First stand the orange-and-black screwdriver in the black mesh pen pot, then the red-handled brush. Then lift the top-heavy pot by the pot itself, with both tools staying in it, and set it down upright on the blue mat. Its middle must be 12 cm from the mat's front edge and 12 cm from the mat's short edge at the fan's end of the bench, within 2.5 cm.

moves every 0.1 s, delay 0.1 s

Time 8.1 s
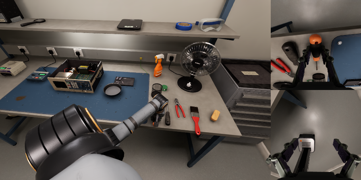C544 R646646279500600500563500422106e583598228 L530678364502598517402499520032e468625301

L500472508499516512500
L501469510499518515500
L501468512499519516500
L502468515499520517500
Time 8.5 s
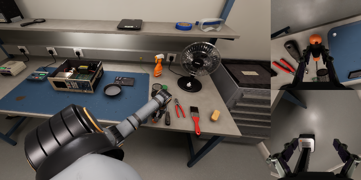C544 R646646279500600500563500422106e583598228 L530670367492598516408487536032e475623304

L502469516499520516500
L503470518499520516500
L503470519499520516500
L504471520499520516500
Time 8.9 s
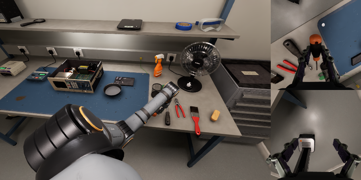C544 R646646279500600500563500422106e583598228 L531661372479596518422472556032e485619308

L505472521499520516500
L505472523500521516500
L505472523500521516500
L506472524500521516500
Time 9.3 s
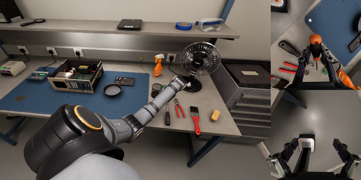C544 R646646279500600500563500422106e582598228 L533653379466591522442461572032e494613312

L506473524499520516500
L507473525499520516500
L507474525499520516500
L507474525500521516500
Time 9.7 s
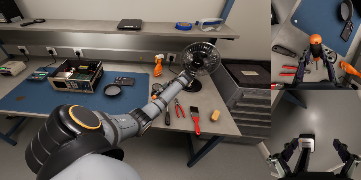C544 R646646279500600500563500422106e582598228 L535645387456585529467454583032e502606315

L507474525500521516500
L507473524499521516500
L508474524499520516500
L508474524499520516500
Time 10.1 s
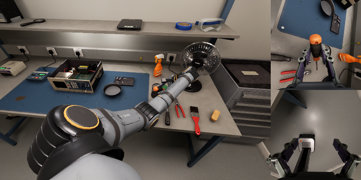C544 R645646279500600500563500422106e582598228 L537637396449577539495452588032e508599317

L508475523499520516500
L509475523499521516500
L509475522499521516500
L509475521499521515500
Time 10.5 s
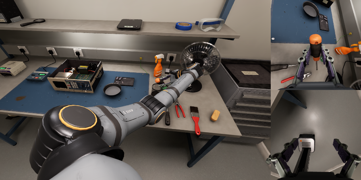C544 R645646279500600500563500422106e582598228 L540629404446568549523456587032e512592319

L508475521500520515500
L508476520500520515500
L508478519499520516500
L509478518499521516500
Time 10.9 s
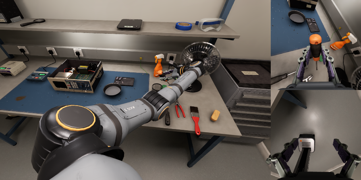C544 R645646279500600500563500422106e582598228 L543623410447561559545462580032e513589320

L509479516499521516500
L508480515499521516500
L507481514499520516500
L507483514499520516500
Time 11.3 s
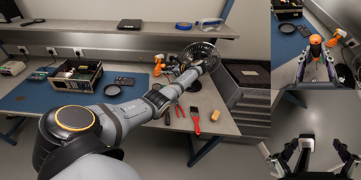C544 R645646279500600500563500422106e582598228 L546616417452552571571475566032e514589320

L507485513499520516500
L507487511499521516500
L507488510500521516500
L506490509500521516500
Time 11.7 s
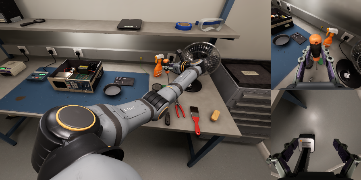C544 R645646279500600500563500422106e582598227 L549612422461546580587490549032e512592320

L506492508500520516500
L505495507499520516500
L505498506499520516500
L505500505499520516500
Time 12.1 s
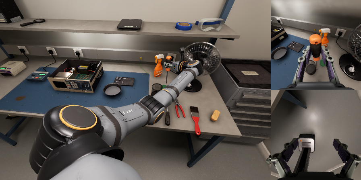C544 R645646279500600500563500422106e582598228 L551610425472541587596507528032e508597319

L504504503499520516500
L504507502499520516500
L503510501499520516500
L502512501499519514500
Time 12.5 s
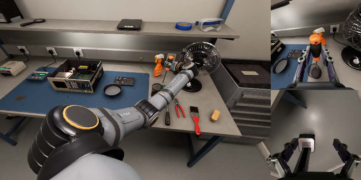C544 R645646279500600500563500422106e582598228 L553612426484538591597525506032e503603318

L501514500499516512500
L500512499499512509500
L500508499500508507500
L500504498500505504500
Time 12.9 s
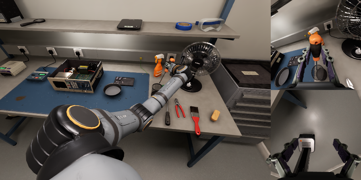C544 R646646279500600500563500422106e582598228 L554616427495538592592537490032e499606317

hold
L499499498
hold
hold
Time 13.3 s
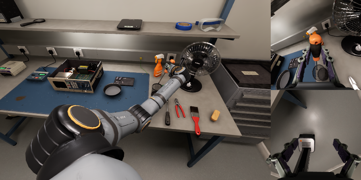C544 R646646279500600500563500422106e582598228 L554617427497538592591539487032e498607317

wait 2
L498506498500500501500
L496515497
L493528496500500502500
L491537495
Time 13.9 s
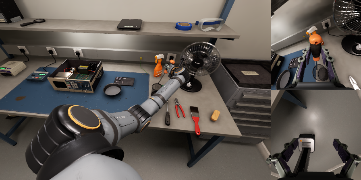C544 R645646279500600500563500422106e582598228 L553620427497538592591540487032e497608316

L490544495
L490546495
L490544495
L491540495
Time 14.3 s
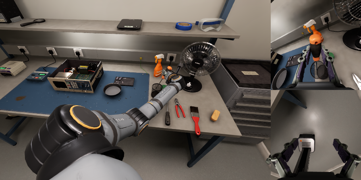C544 R646646279500600500563500422106e582598228 L551634426496538592590541487032e495611314

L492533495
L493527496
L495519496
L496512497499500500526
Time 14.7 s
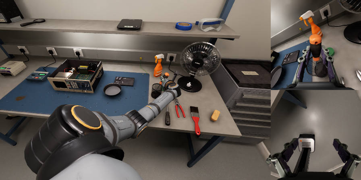C544 R646646279500600500563500422106e582598228 L549644425496538592590541487032e494612313

hold
hold
hold
hold
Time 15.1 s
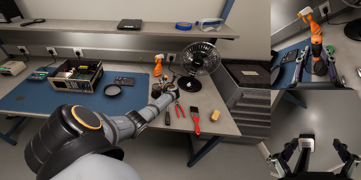C544 R646646279500600500563500422106e582598228 L548648425496539592590541486051e494612313

hold
hold
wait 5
L499494495499499499500
L500489490498498498500
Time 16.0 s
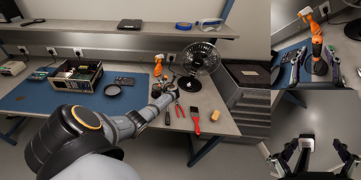C544 R646646279500600500563500422106e582598228 L548648425496539592590541486058e494612313

L505480481494497496500
L511471473491495495500
L521464467487495493500
L530461464485494492520
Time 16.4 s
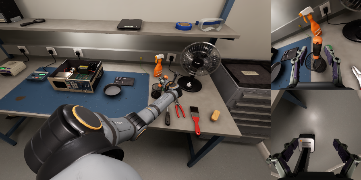C544 R646646279500600500563500422106e583598228 L550642419495545589592536487058e495613311

L539461463484495492500
L543462463484495493500
L545463462484496493500
L545463461485497494500
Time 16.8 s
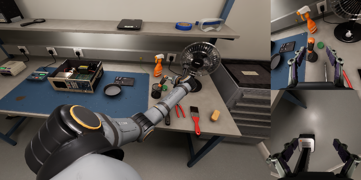C544 R646646279500600500563500422106e582598228 L562630408495560580596526487078e505608309

L544463459485498494500
L543463458486499495500
L542463457486499495500
L541464456486499495500
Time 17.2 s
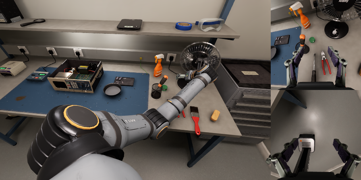C544 R645646279500600500563500422106e582598228 L576619396497572569597517486078e517598308

L539464455486500495500
L537465454486500496500
L535465452485501496500
L533466452483501496500
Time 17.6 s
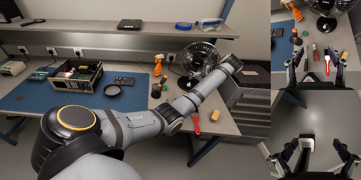C544 R645646279500600500563500422106e582598228 L589608382500582558598510485078e525587306

L527472458483502496500
L520479467484503496500
L512489479487503496500
L506495489490502497500
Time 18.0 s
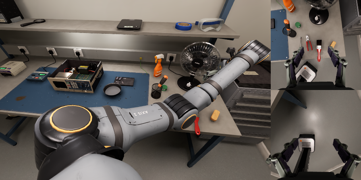C544 R645646279500600500563500422106e582598228 L598600370505590543598503481078e530577307

hold
hold
hold
hold
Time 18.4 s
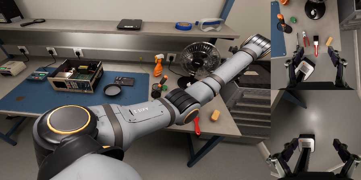C544 R645646279500600500563500422106e582598228 L600599368507593537598500480078e530575307

hold
hold
L497500499
L497500500
hold
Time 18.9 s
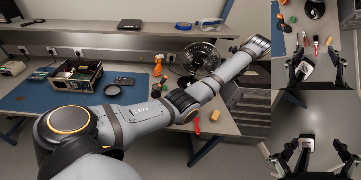C544 R645646279500600500563500422106e582598228 L600599368507593536598500480078e530575307

L497500500
hold
hold
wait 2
R498501499 L498501499
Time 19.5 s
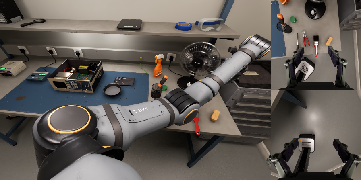C544 R645646279500600500563500422106e582598228 L599600368507593536598500480078e529576308

R498506499e502503501 L498505499e501502501
R498512499e502510501 L498512499e501509501
R498518499e502517502 L498518499e501515502
R499523499e502521502 L499524499e501520501
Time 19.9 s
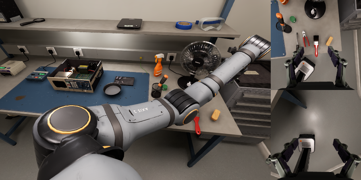C544 R645646279500600500563500422106e582598228 L599600368507593536598500480078e530576308

R499528499e502524501 L499529499e500524501
R499532499e502525501 L498533499e500528501
R499533499e502526501 L498533498e500528501
R498530499e502526501 L498530499e500527501
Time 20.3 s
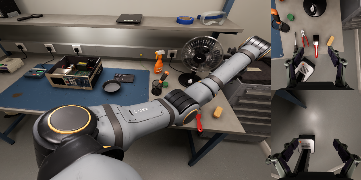C544 R645647279500600500563500422106e582598228 L599601368507593536598500480078e529576307

R498528499e502526502 L498528499e500525501
R498527499e502525502 L498527499e500525502
R498526500e502525502 L498526499e501524502
R499527500e502525502 L498527499e501525502
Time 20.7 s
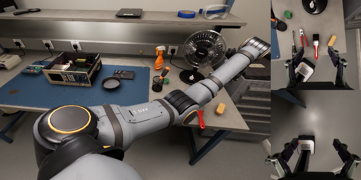C544 R645647279500600500563500422106e582599228 L599601368507593536598500480078e529576307

R499528500e502526502 L498528499e501525502
R499529499e502527501 L498529499e500526501
R499529499e502527501 L498530499e500527501
R499529499e502527501 L498530499e500527501
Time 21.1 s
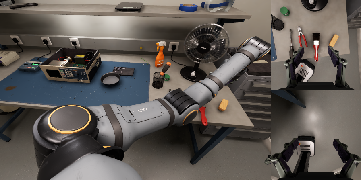C544 R645647279500600500563500422106e582597228 L599601368507593536598500480078e529575307

R499529499e502527501 L498529499e500527501
R498529499e502527501 L498529499e500526501
R498527499e501526501 L498527499e501524502
R498526499e501525501 L498526499e501524502
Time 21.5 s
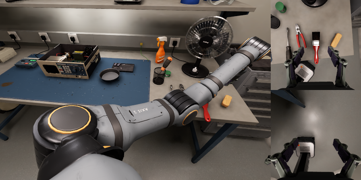C544 R645647279500600500563500422106e582598228 L599601368507593536598500480078e529576307

R499527499e502525501 L498527499e500524501
R499526499e502525501 L498526499e501524502
R499527499e502525501 L499528499e500525501
R499527500e502525501 L499527499e500524501
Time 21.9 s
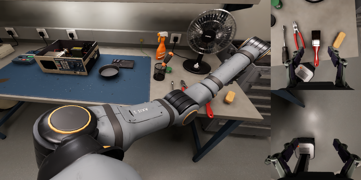C544 R645647279500600500563500422106e582598228 L599601368507593536598500480078e529576308

R499527500e502525501 L499527499e500525501
R499526499e502526502 L498526499e501524502
R498523499e502526502 L498523499e501523502
R498518499e502522501 L498518499e501519502
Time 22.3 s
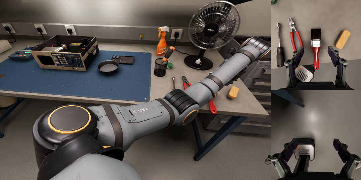C544 R646647279500600500563500422106e582598228 L599601368507593536598500480078e530576308

R498512499e502514501 L498512499e501512502
hold
hold
hold
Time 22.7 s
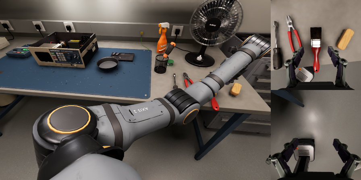C544 R645646279500600500563500422106e582598228 L599599368507593536598500480078e530575308

L499508502
L500517505499501500500
L501529510
R499499500 L501536513
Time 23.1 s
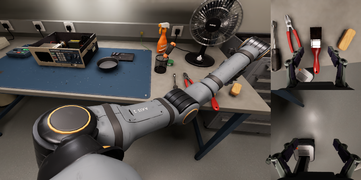C544 R645646279500600500563500422106e582598228 L600604370507593536598500480078e529576309

L501537514
L501533512
R499499499 L500523508
L500515505
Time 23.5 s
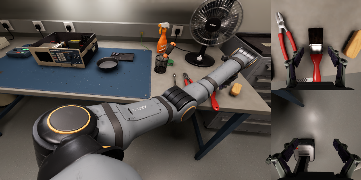C544 R645646279500600500563500422106e582598228 L601615374507593535598500479078e528575310

hold
hold
hold
L498499499500500500460
L498499499500500500460
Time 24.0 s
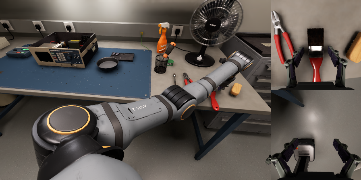C544 R645646279500600500563500422106e582598228 L601617375508593536598500479078e528574311

L498499499500500500460
hold
L497499499500500500466
hold
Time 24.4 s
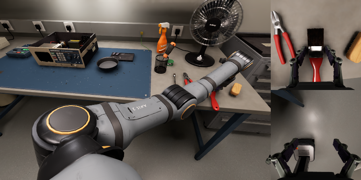C544 R645646279500600500563500422106e582598228 L601617375507593535598500479051e528574311

hold
hold
L498499498
hold
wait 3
